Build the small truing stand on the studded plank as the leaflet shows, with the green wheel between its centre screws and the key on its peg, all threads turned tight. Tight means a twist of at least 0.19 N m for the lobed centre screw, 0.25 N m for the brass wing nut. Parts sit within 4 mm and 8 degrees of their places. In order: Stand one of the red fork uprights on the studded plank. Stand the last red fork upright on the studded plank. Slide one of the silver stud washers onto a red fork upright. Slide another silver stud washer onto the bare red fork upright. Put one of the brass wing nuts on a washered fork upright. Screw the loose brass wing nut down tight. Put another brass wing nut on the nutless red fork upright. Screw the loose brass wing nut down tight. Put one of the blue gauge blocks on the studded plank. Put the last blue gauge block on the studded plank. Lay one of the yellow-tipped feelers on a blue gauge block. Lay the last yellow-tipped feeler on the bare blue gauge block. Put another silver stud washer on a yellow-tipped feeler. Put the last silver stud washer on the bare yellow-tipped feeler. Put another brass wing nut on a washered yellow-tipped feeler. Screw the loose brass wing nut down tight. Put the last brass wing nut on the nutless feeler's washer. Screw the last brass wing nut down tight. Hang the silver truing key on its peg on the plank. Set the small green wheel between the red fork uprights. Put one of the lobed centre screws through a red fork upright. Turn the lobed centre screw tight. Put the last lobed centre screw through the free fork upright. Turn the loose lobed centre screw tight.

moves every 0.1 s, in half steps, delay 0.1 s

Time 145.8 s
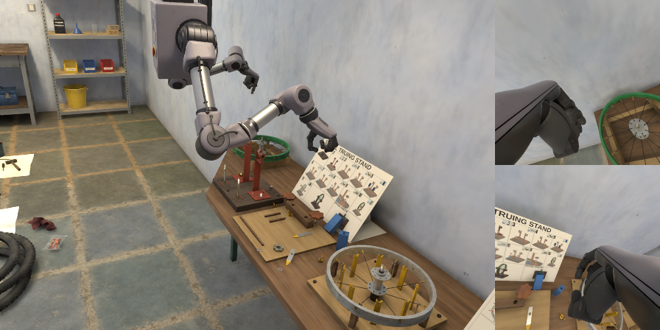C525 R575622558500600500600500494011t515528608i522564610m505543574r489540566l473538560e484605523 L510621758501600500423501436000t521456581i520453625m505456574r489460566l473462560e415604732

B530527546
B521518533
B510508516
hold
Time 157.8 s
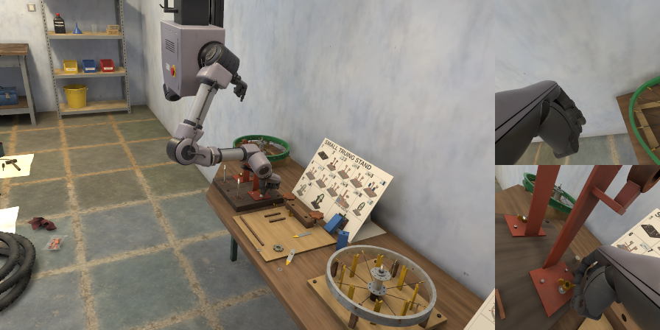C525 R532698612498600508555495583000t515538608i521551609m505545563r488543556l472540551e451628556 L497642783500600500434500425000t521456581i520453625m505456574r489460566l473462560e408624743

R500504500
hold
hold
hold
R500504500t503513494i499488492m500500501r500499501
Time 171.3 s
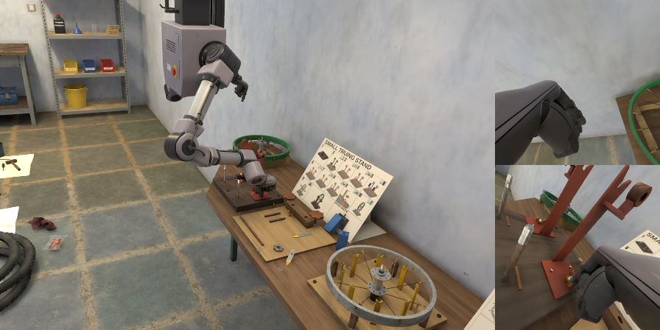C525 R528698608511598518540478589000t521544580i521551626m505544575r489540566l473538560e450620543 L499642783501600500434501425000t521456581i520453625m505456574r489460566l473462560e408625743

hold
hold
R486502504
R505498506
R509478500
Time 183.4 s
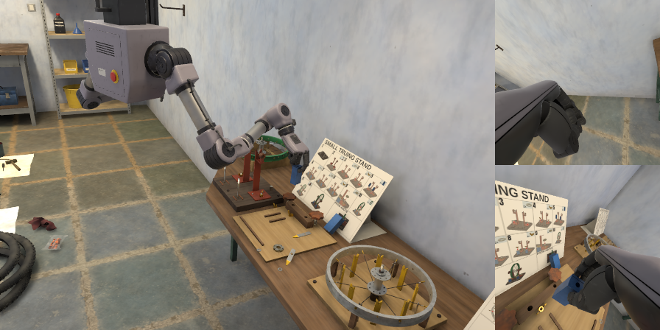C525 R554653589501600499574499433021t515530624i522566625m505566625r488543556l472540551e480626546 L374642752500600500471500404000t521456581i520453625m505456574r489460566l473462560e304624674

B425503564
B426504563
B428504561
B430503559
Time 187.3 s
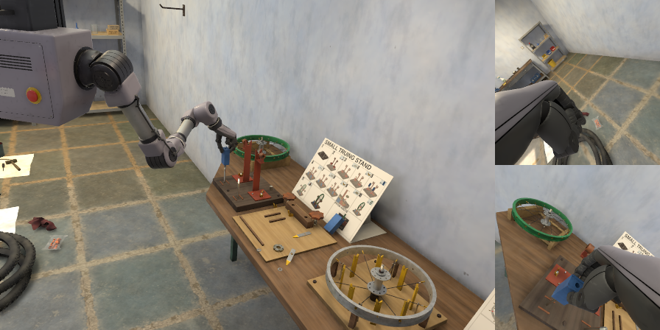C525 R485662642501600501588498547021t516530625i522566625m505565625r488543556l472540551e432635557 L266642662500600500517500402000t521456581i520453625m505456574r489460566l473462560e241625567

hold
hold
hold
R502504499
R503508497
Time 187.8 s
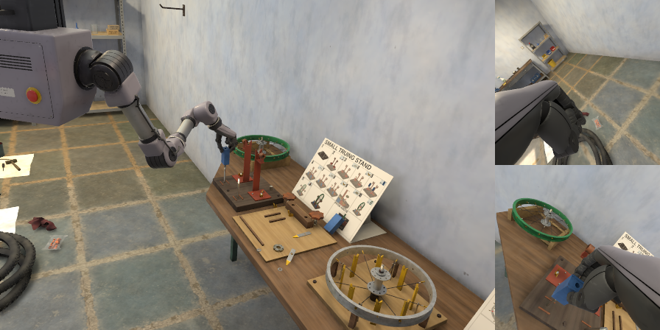C525 R485662643501600501588498547021t516530625i522566625m505565625r488543556l472540551e432635557 L266642662500600500517500402000t521456581i520453625m505456574r489460566l473462560e241625567

Rt501519493
R501504497
R500504500
hold
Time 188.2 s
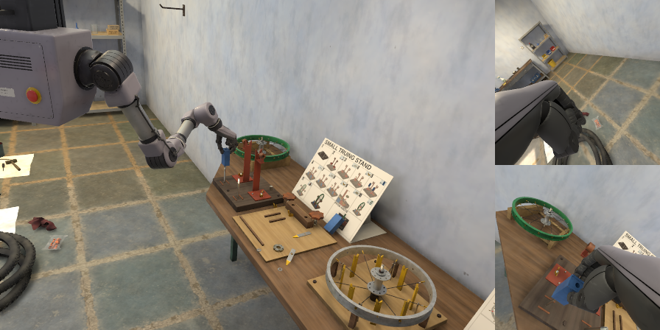C525 R485663642501600501588498547021t515530624i522566625m505565625r488543556l472540551e432635556 L266642662500600500517500402000t521456581i520453625m505456574r489460566l473462560e241625567

R498504501
R500504500
R500508500
R500510500
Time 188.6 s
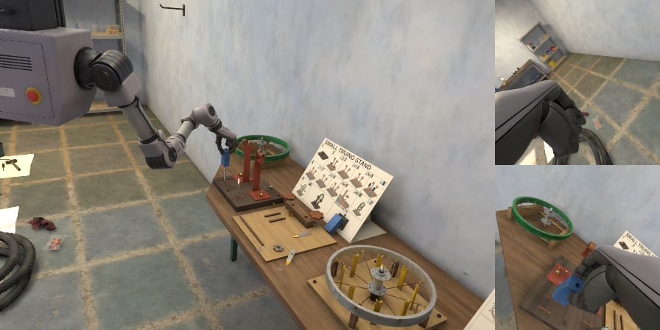C525 R485664642501600501588498547021t515530624i522565625m505565625r488543556l472540551e431635556 L266642662500600500517500402000t521456581i520453625m505456574r489460566l473462560e241625567

R500510500
hold
hold
hold
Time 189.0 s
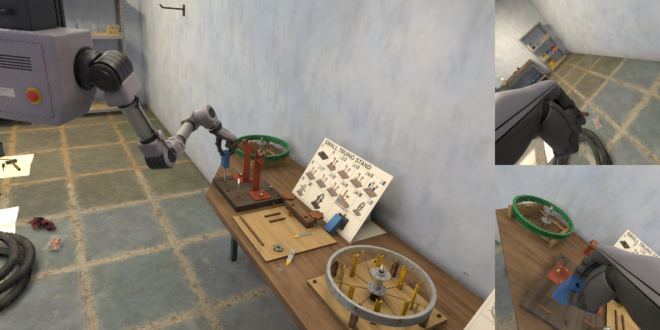C525 R485666642501600501588498547021t515530624i522565625m505565625r488543556l472540551e431635556 L266642662500600500517500402000t521456581i520453625m505456574r489460566l473462560e241625567

R501524502498500501500
R502552504
R502568504497500503500
R501566502497500503500
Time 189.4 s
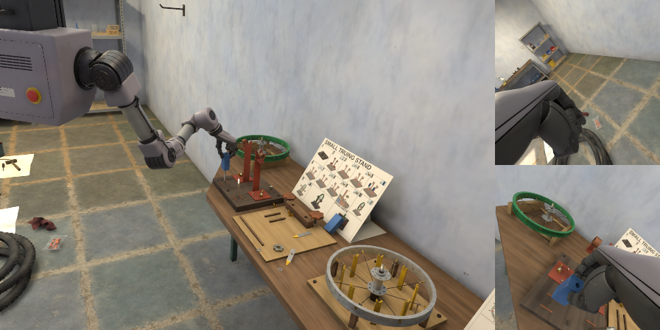C525 R485672643501600500589499547021t515530624i522565625m505565625r488543556l472540551e430635557 L266642662500600500517500402000t521456581i520453625m505456574r489460566l473462560e241625567

R501564502497500503500
R501562502496502502500
R501542502
R501520502
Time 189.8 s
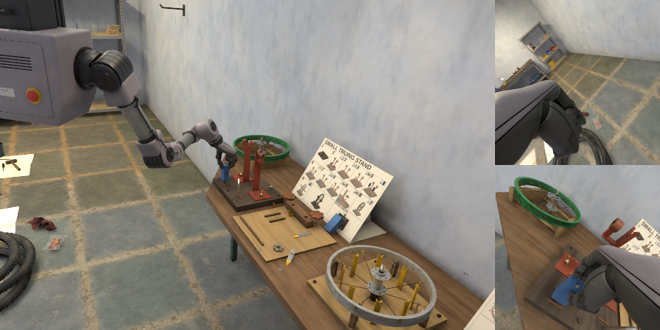C525 R485685643498600497589503546021t515529624i522565625m505565625r488543556l472540551e428635559 L266642662500600500517500402000t521456581i520453625m505456574r489460566l473462560e241625567

hold
R503502501t503521493
R500502500501500497500
R500502500504500494500
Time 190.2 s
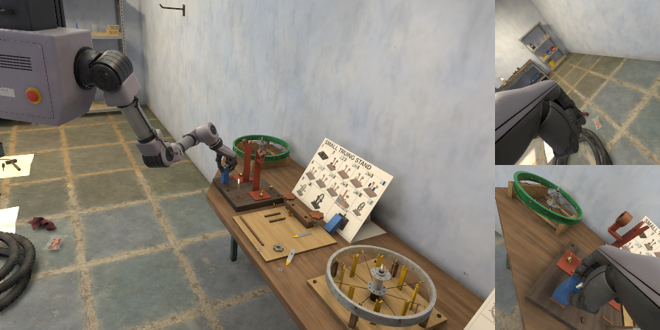C525 R485687643499600498589502546021t515529624i522564625m505564625r488543556l472540551e428635559 L266642662500600500517500402000t521456581i520453625m505456574r489460566l473462560e241625567

R500502500504500494500
R500502500504500494500
R500502500503500492500
R500504500503500492500
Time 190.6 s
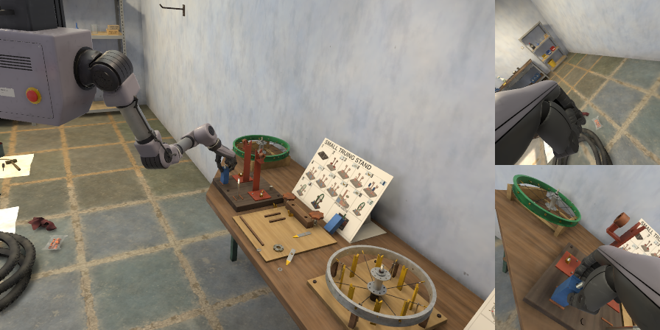C525 R485687643504600500589496546021t515529624i522564625m505564625r488543556l472540551e427636557 L266642662500600500517500402000t521456581i520453625m505456574r489460566l473462560e241625567

R503504501504500494500
R503504501
R502504499499500503500
R500504500495500509500
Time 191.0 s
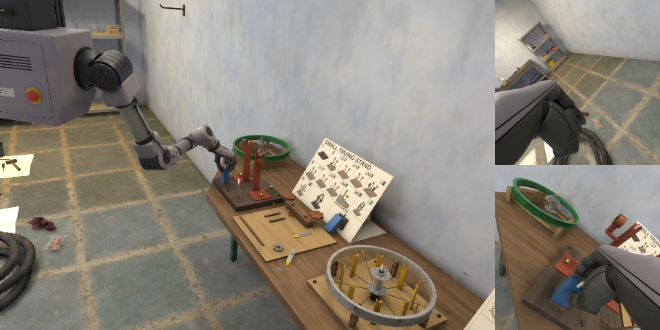C525 R485687643505600501589495546021t515529624i522564625m505564625r488543556l472540551e426636557 L266642662500600500517500402000t521456581i520453625m505456574r489460566l473462560e241625567

R500504500495500509500
hold
hold
R500502500501502497500
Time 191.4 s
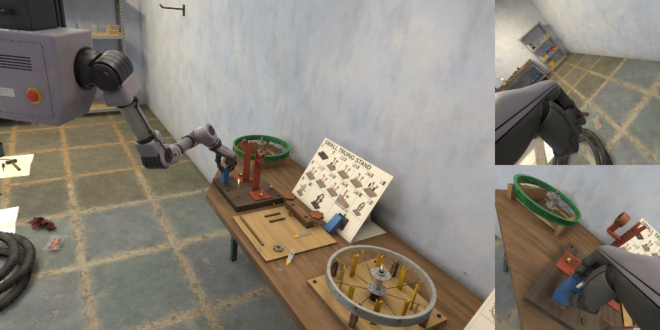C525 R485687643502600500589499546021t515529624i522564625m505564625r488543556l472540551e427636558 L266642662500600500517500402000t521456581i520453625m505456574r489460566l473462560e241625567

R498500501502504495500
hold
R501502502499500498500
R501502502500490500500
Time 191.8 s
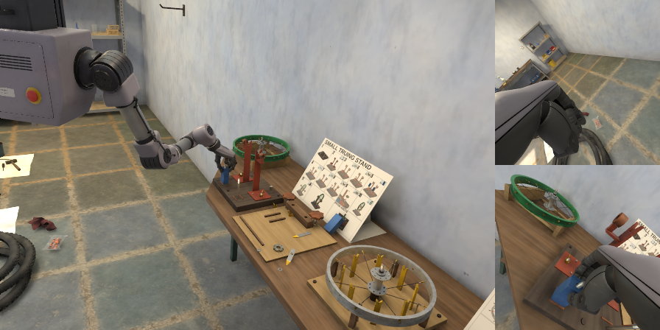C525 R485687643504600500589496544021t514529624i522564625m505565625r488543556l472540551e426636558 L266642662500600500517500402000t521456581i520453625m505456574r489460566l473462560e241625567

R500502500500484500500t504520494
R500504500500496500500
R501504502500514500500
R499504503500526500500
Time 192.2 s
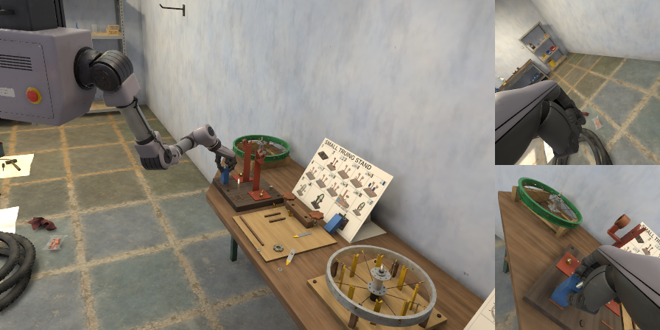C525 R485687643504600500589496546021t515529624i522564625m505564625r488543556l472540551e427636557 L266642662500600500517500402000t521456581i520453625m505456574r489460566l473462560e241625567

R500504500500524500500
R500502500500506500500
R500500500500486500500
R500500500500474500500
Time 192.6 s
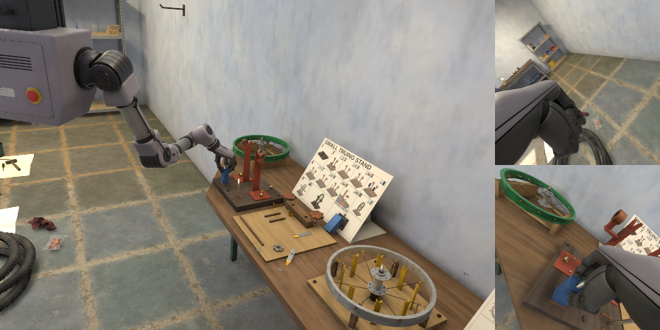C525 R485687643504600500591497542021t515529624i522564625m505565625r488543556l472540551e426636559 L266642662500600500517500402000t521456581i520453625m505456574r489460566l473462560e241625567

R500500500502474499500
R501500502502494499500
R501500502500514500500
R499500503500528500500
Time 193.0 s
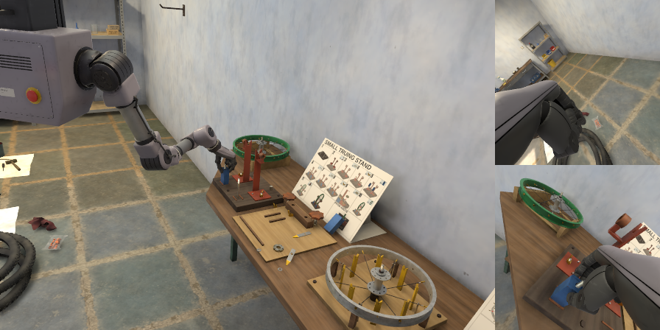C525 R485687643504600500588496547021t516529624i522565625m505564625r488543556l472540551e427636557 L266642662500600500517500402000t521456581i520453625m505456574r489460566l473462560e241625567

R499500503500526500500
R501500502500510500500
R501500502500490500500
R500500500500478500500
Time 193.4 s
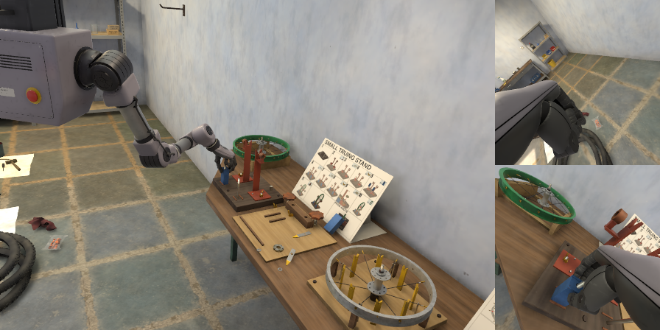C525 R485687643504600500591497540021t514529624i522564625m505565625r488543556l472540551e426636559 L266642662500600500517500402000t521456581i520453625m505456574r489460566l473462560e241625567

R500500500500478500500
R501500502500494500500
R501500502502508499500
R499500503
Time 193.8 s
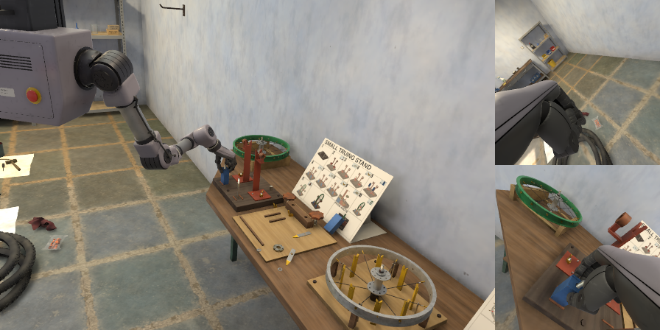C525 R485687643504600500588497547021t516529624i522565625m505564625r488543556l472540551e427636557 L266642662500600500517500402000t521456581i520453625m505456574r489460566l473462560e241625567

R498500501500504500500
hold
hold
Rt502516496i500493498m500494497
R501500502t501505499i500498499m500498499
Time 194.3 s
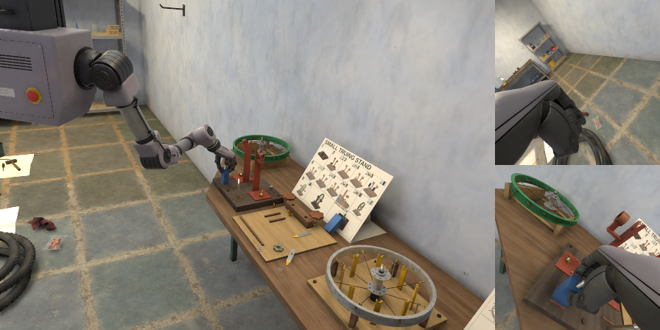C525 R485687643504600500590496544021t515529624i522565625m505565625r488543556l472540551e426636558 L266642662500600500517500402000t521456581i520453625m505456574r489460566l473462560e241625567

Rt500499500i500501500m500501500
hold
Ri500501500m500501500
Rt501500500i500501500m500501500
Rt501498500i500503500m500503500
Rt501493500i501507500m500506500r500499503l500499502
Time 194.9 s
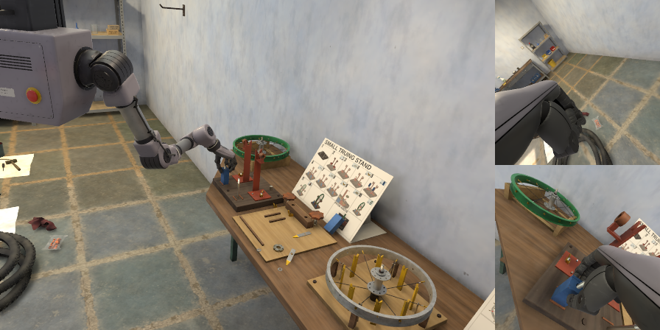C525 R485687643504600500590496544026t515526624i522567625m505567625r488543556l472540551e426636558 L266642662500600500517500402000t521456581i520453625m505456574r489460566l473462560e241625567

Rt500492499i501506500m500506500r500499505l500499504
Rt500496500r500499505l500499505
Rr500499505l500499505
Rr500499505l500499504
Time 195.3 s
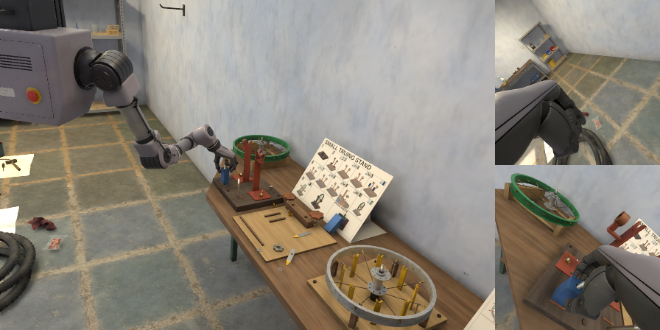C525 R485687643504600500590496544038t515520624i523573625m505573625r488542562l473539556e426636558 L266642662500600500517500402000t521456581i520453625m505456574r489460566l473462560e241625567

Rr500498504l500499503
R500492500l500499502
R499478498
R500454500
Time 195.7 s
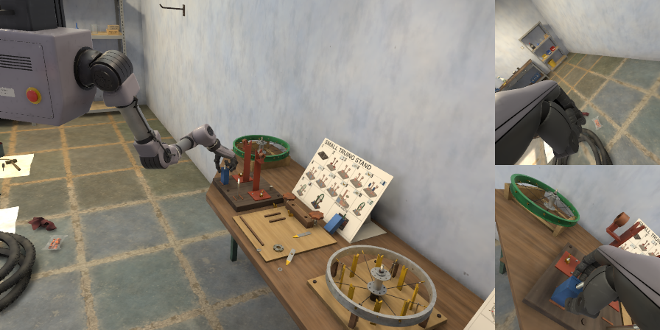C525 R485686643504600500590496544038t515520624i523573625m505573625r489540566l473537559e426636558 L266642662500600500517500402000t521456581i520453625m505456574r489460566l473462560e241625567

R500438500
R501444502
R500462500
R500484500
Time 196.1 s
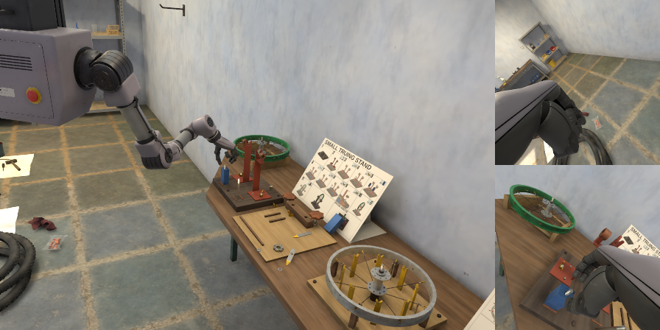C525 R485676643504600500590496544038t515520624i523573625m505573625r489540566l473537559e428636557 L266642662500600500517500402000t521456581i520453625m505456574r489460566l473462560e241625567

hold
hold
hold
R510496473500512500500t500496500i500504500m500504500
R523494445501522502500t500493500i501507500m500507500
